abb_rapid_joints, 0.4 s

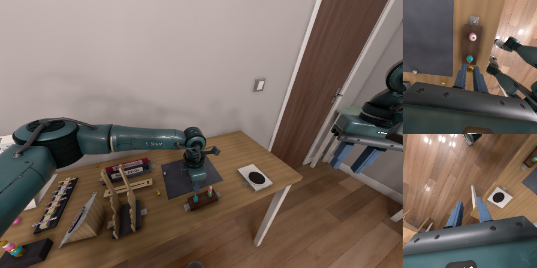R joints 94 79 -66 115 -77 115 -116, 350 -373 300, 1 0 -100, 42 91 1, 31. L joints 94 14 -103 91 -86 78 0, 448 5 113, 0 0 -100, -97 -25 0, 16. Torso joints 437. Base. Camera 119 -4 538, 86 -3 -52, -4 -100 0
T_ROB_R: MoveAbsJ [94.1,78.6,-65.6,114.7,-76.5,114.8,-115.8], vmax, fine, tool0;
T_ROB_R: g_MoveTo 31.3;
T_ROB_L: MoveAbsJ [94.5,14.0,-103.0,90.5,-85.9,78.1,0.0], vmax, fine, tool0;
T_ROB_L: g_MoveTo 16.1;
Set_torso [437.2];
Set_base [0.0,0.0,0.0];

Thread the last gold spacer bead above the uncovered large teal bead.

T_ROB_R: g_MoveTo 31.8;
T_ROB_L: MoveAbsJ [93.5,13.9,-103.6,90.2,-86.8,77.2,-0.2], vmax, fine, tool0;
T_ROB_L: g_MoveTo 12.2;
